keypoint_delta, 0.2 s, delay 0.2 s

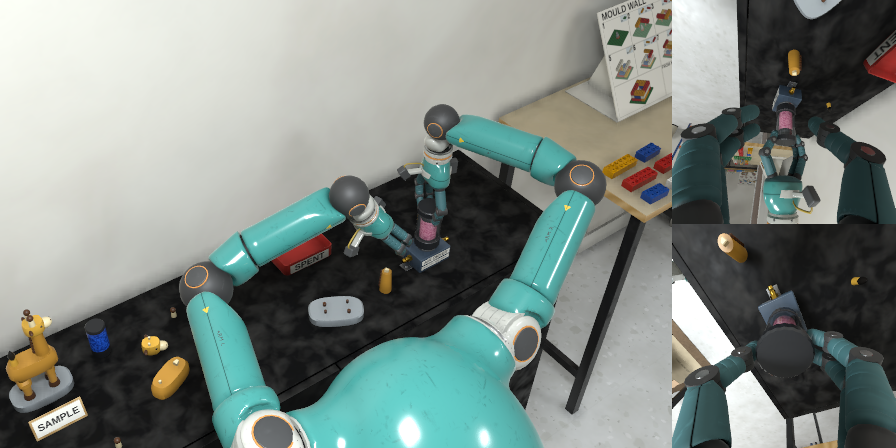R 223 1153 1339, 0 100 0, -26 0 97, 46, tips 0 -32 145, 12 32 147, -12 31 147. L 118 1106 1196, 35 83 43, -77 0 63, 54, tips 0 36 146, 12 -35 147, -12 -35 147. Base. Camera 1299, 1 67 75, 100 -1 0

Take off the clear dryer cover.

R501495499517501527483500476t500526492i500479495m500479495 L500500499497500503504500498t500500500i500500500m500500500 B500500500
